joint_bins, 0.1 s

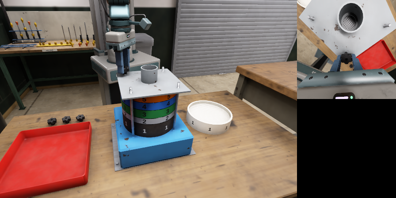R joints 12 15 -12 117 4 49 -62, 447 -159 277, 0 0 -100, 59 -81 0, 33. Torso joints 546. Base. Camera 943 -385 461, -72 48 -50, 55 83 1

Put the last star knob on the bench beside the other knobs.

135 127 136 128 125 128 88 54 128 128 128 128
